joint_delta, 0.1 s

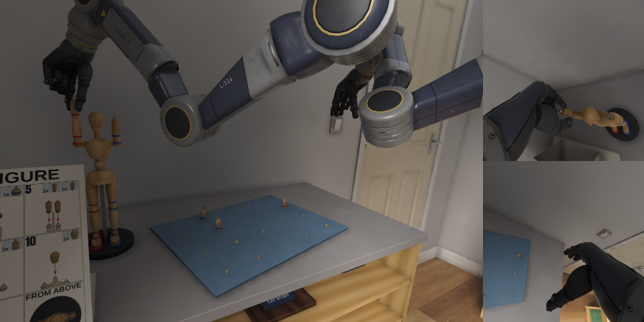R joints -61 67 51 103 -55 -97 -20, 507 -64 369, 0 0 -100, 100 0 0, 96, tips 15 -12 123, 21 106 124, 4 106 125, -13 107 122, -28 104 102. L joints 48 65 8 69 -8 -95 -14, 435 675 371, -9 9 -99, -69 -72 0, 10, tips 15 -28 125, 15 -65 126, 7 -42 70, -10 -40 64, -22 -39 57. Torso joints 733. Base. Camera -250 414 394, 95 -20 -22, -19 -98 4

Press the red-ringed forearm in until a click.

L501530498490497481500497t500496500i500503500m499499503r500500502l501500503 B500500500
